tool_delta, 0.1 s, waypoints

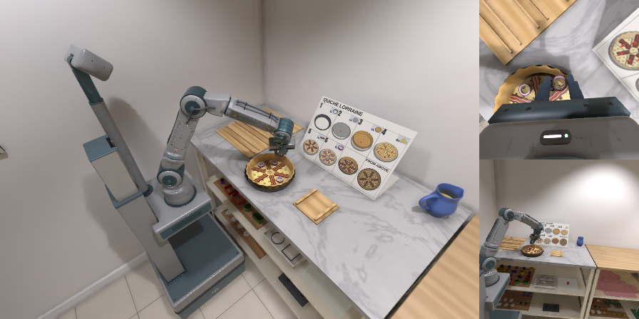R 121 744 888, 1 90 44, 100 0 -1, 32. Base. Camera 820, -7 65 75, 99 10 0

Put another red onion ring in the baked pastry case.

R447511476507500485496 B500500500
